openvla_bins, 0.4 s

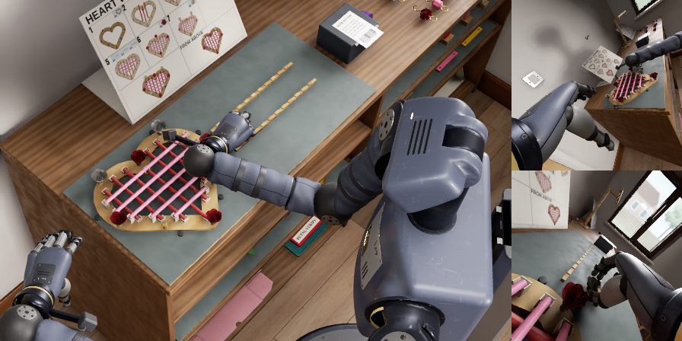R -46 -89 1970, 20 15 97, 49 -87 4, 29, tips 15 26 124, 24 70 125, 6 70 125, -10 40 66, -22 39 60. L -345 186 1508, 3 18 98, -10 98 -18, 96, tips 15 12 123, 21 -106 124, 4 -106 125, -13 -107 122, -28 -104 102. Camera 1621, 5 -56 -83

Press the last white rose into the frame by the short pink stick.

128 120 112 128 127 127 70 128 126 128 128 124 128 128 128 128 128 128 128 128 128 128 128 128 128 128 128 128 255 128 128 128 128 128 128 128 128 128 128 128 128 128 128 128
